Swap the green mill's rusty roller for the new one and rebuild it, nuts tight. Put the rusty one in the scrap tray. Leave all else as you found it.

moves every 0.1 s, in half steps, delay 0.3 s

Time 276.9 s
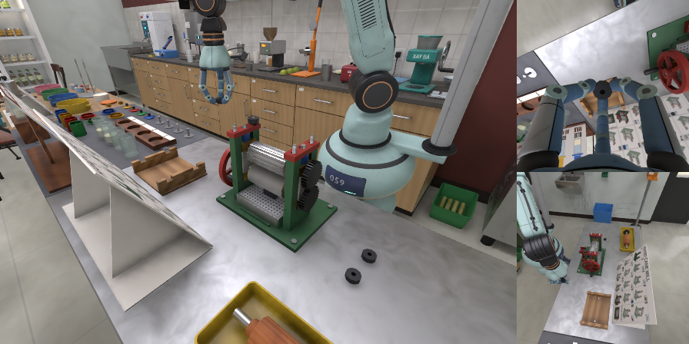C531 R467545444499600500503500400022t500480646i517510646m484509646e548455433

R531498389498410498500
R533502389500412498500
R534502387498412500500
R534500387498412500500
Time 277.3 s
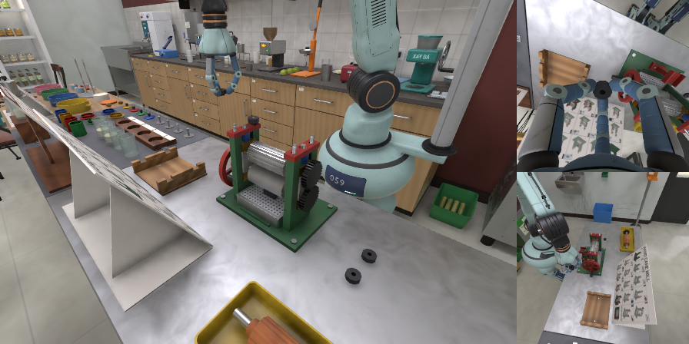C531 R473537425499600500567501426022t500480646i517510646m484509646e556453430

R533500393498416500500
R528502401498422498500m511491494
R521502424498442498500
R514502449498460500500
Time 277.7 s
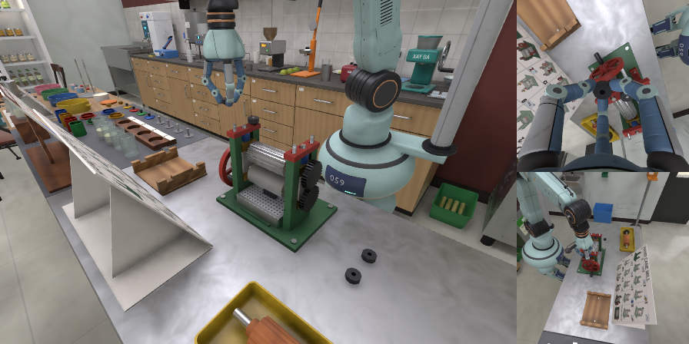C531 R480537401499600501599501484022t500480646i517510646m484509646e559452427

R507500477496480500500
Rt500507497i494495497m507494496
R500502500
Rt500508497
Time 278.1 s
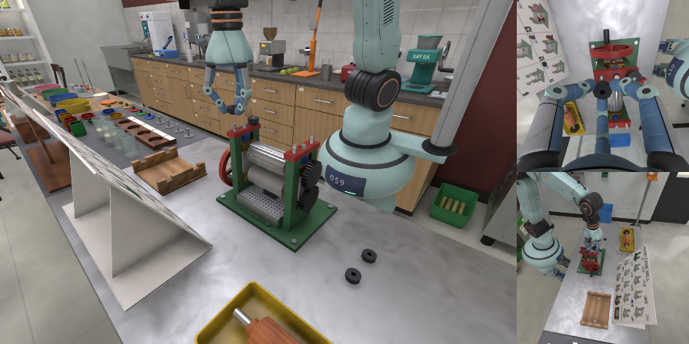C531 R484537386499600501597500524022t500480646i517510646m484509646e559453424

hold
hold
R498510500
R498522500
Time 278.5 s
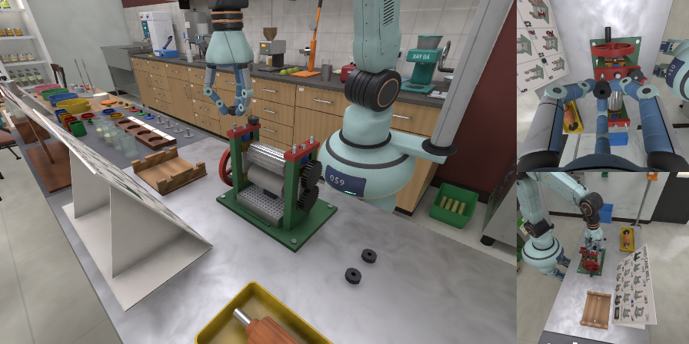C531 R484538386500600500597500524023t500480646i517510646m483509646e559453424

R500526498
R500522498
R500514500
R500508502
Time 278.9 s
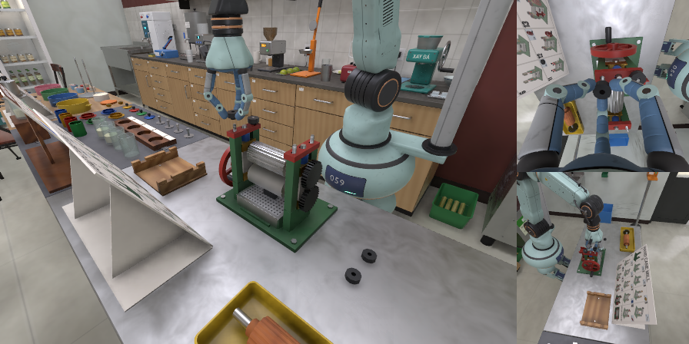C531 R484541386500600500597500524023t500480646i517510646m483509646e558453423

R500508500
R500508500
R500506500
hold
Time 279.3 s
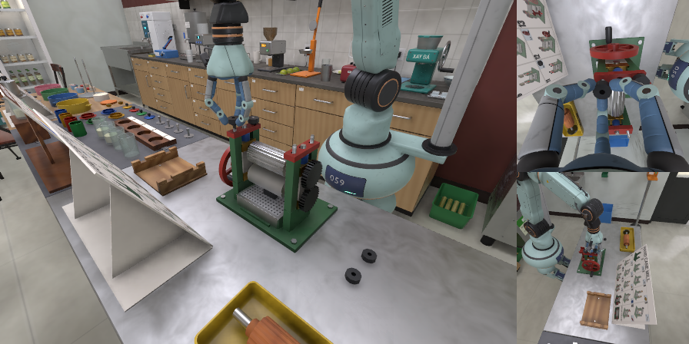C531 R484543386500600500597500524023t500480646i517510646m483509646e557453423

hold
hold
R500506500
R500512500
R500510500
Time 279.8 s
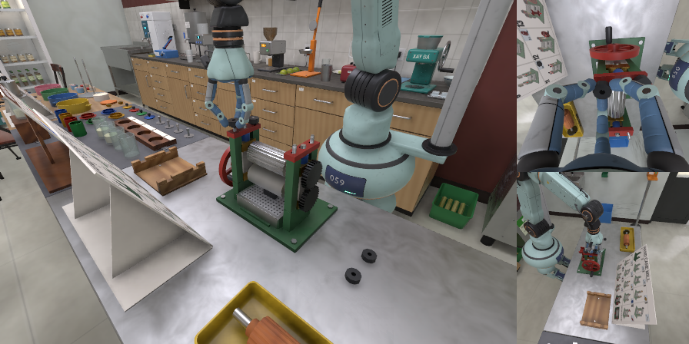C531 R484545386500600500597500524023t500480646i517510646m483509646e557454423

R500506500500508500500
R500506500502550500500t500509496i492493496m508493496
R500504500502596500500t500510495i491492495m510492495
R500504500500614500500t500511494i489492494m511491494
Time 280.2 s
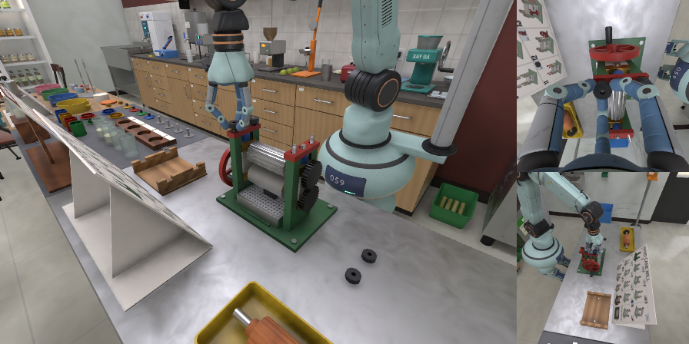C531 R484546386500600500597500523023t500480646i517510646m483509646e556454423

R500504500500620500500t500511495
R500504500502620500500i489493495
R500504500502620500500
R500504500500620500500
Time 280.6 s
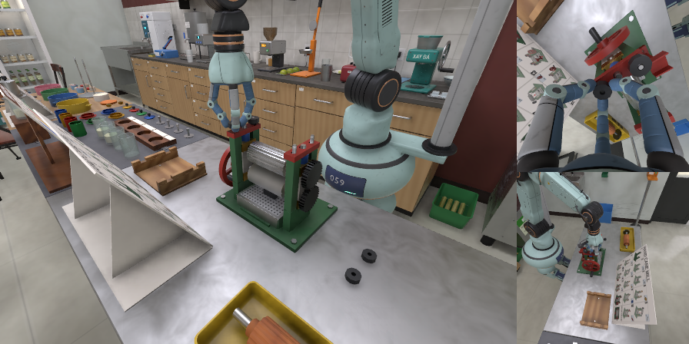C531 R484546386500600500590500456022t500480646i517509645m484509646e556454423

R500504502500620500500
R500504502500620500500
R500504500500620500500
R500504500500620500500
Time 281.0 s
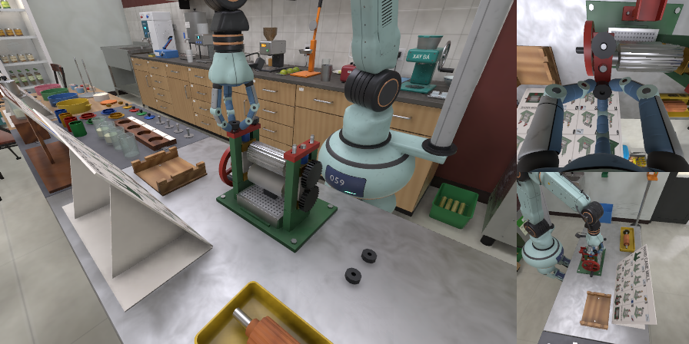C531 R484546386499600500521500402022t500480646i517509645m484509646e556454422

R502504500500620500500
R502504500500620500500
R502504500500622500500
R502502500500620500500m510490494
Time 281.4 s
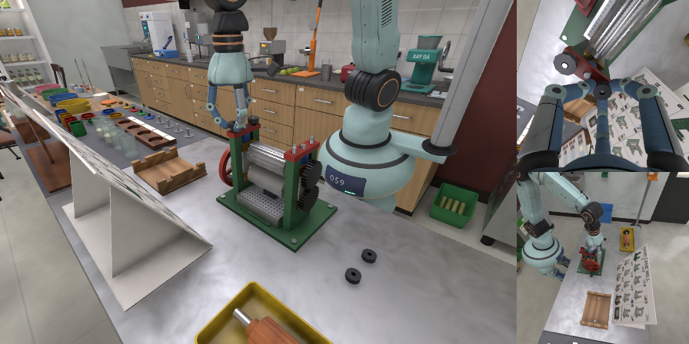C531 R483546386499600500437500422022t500480646i517509645m484509646e556454422

R502502498500620500500
R500504498500620500500
R500504498500620500500
R502502498500620500500
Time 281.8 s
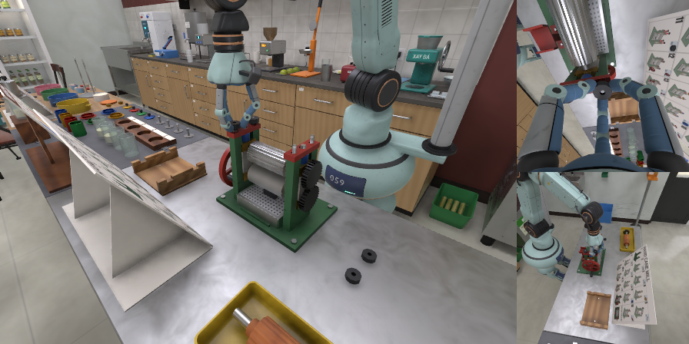C531 R484546386499600500400499502022t500481646i517510646m484509646e556454423

R500502498500622500500
R500504498500622500500
R500504498500620500500
R500502498500622500500
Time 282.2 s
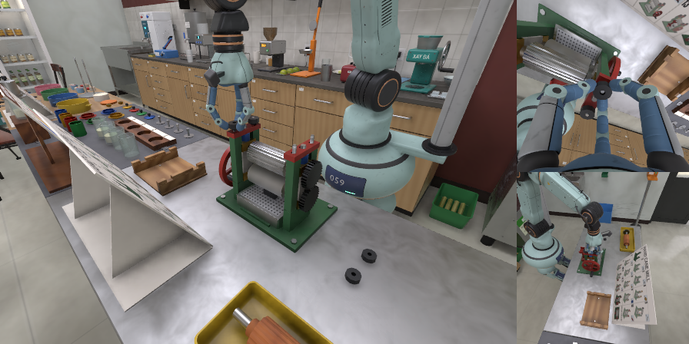C531 R484546386500600500439500579022t500481646i516510646m483509646e556454423

R500502498502622500500t500508497i493494496m508493496
R500504498502622500500t500503499i497498499m503497499
R498504498500614500500t500499500i501501500m499501500
R498502498500570500500t500497500i502502500m497501500
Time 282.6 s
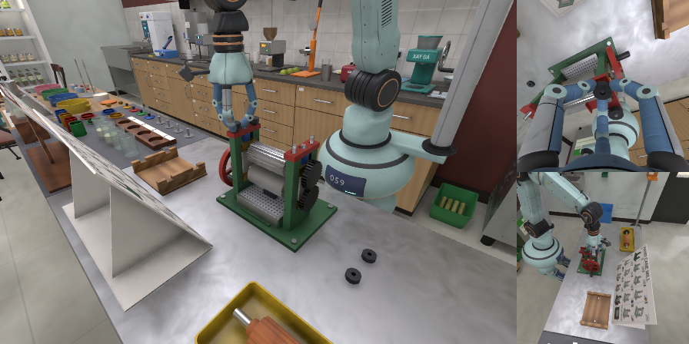C531 R484547386500600500523500597022t500481646i516510646m483509646e556454423

Rt500497500i502501500m497501500
Ri502501500
hold
R500500500500492500500m498501500
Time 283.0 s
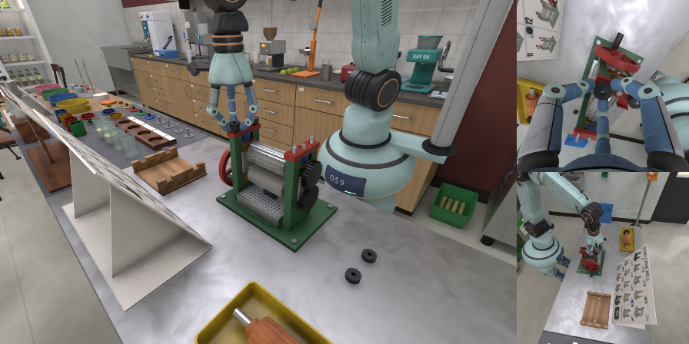C531 R484547386500600500578500563027t500478646i519511646m481511646e556454422

R500500500500452500500t500499500i501501500
R500500500500406500500t500498500i502501500m498501500
R500500500500384500500t500498501m499501500
R500500500498380500500i501500501
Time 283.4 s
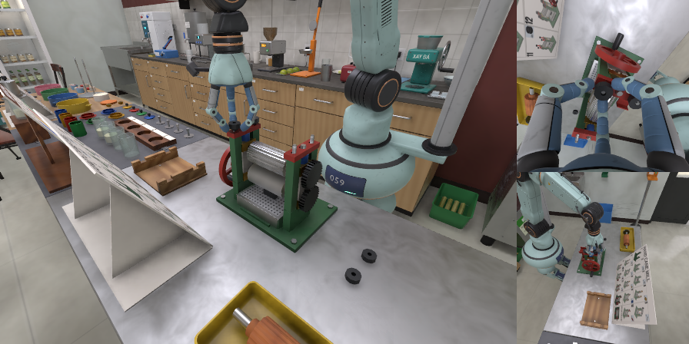C531 R484547386500600500573500568031t500477646i520512646m480511646e556454422

R500500500498382500500
R500500500500382500500
R500500500500382500500
R500500500500382498500
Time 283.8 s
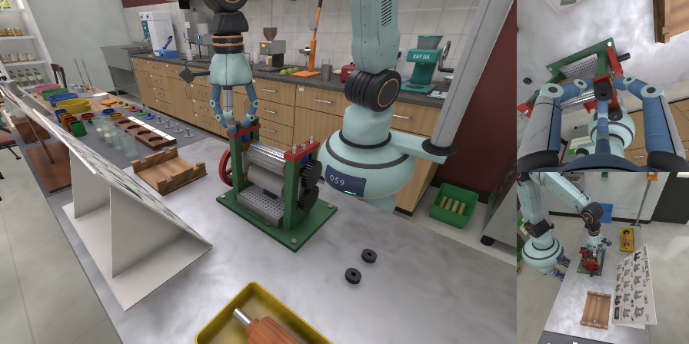C531 R484547386500600500496500600034t500475647i522513646m478512646e556454422

R500500500500380498500
R500500500498382500500
R500500500498382500500
R500500500500384500500
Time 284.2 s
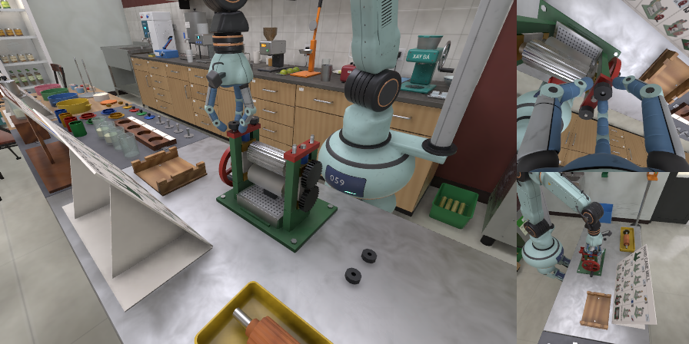C531 R484547386500600501419499559034t500475647i522513647m478512646e556454422

R500500500500382498500
R500500500500380498500
R500500500500382500500
R500500502500384500500
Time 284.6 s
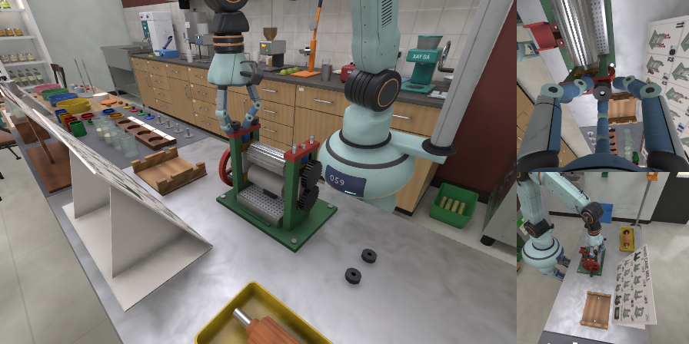C531 R484547386499600500403499474034t500475647i522513647m478512646e556454422

R500500502498382498500
R500500500498382498500t500498500
R500500500500382500500
R500500500500380500500
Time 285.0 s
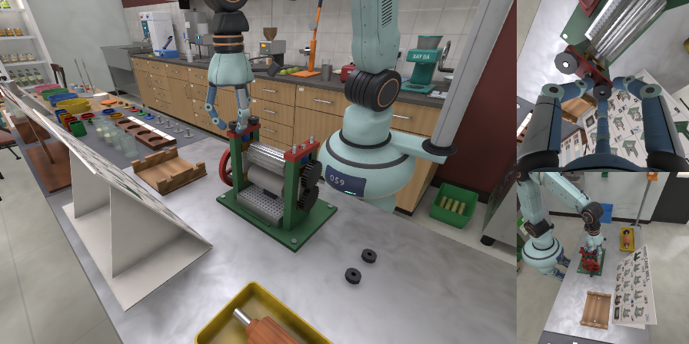C531 R484547386500600500460500408034t500476646i522513647m478512646e556454422

R500500500500380500500
R500500500498382500500t500505500i495497499m504498500
R500498500498382500500
R500498500500390500500i495497500m504498500
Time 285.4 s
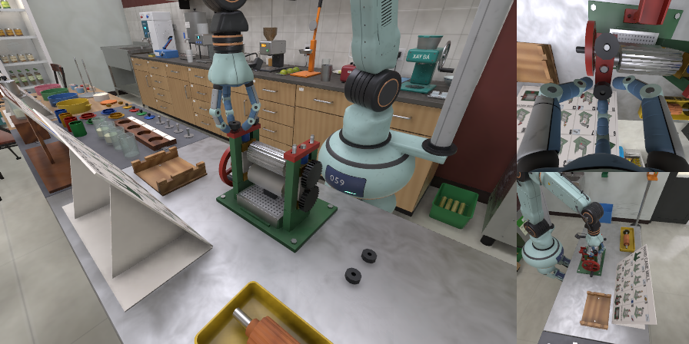C531 R484547386500600500547500412035t500474646i522513647m478512646e556454422

R500500500500430500500t500505500i501500500m504498500
R500500498500476500500t500499500i501501500m501499500
R500500500t500503499i495497498m505498498
Rt500507497i490494496m509495496
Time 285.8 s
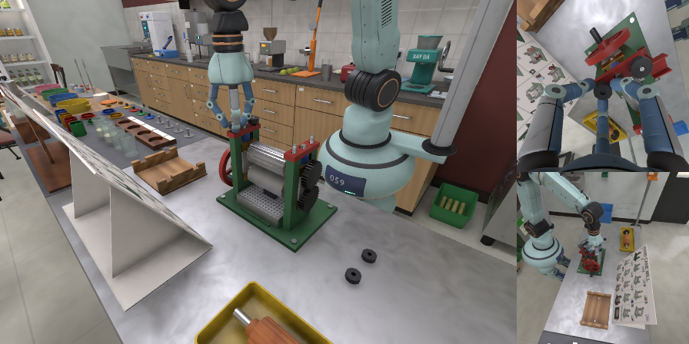C531 R484546386500600500597500474026t500479647i518510647m482510647e556454422

R500500500500510500500t500505498i493496497m506497497
R500500500500550500500t500505498i493496497m507497497
R500500500500594500500t500506497i491495496m508496496
R500500500500616500500t500507497i490495495m509495495
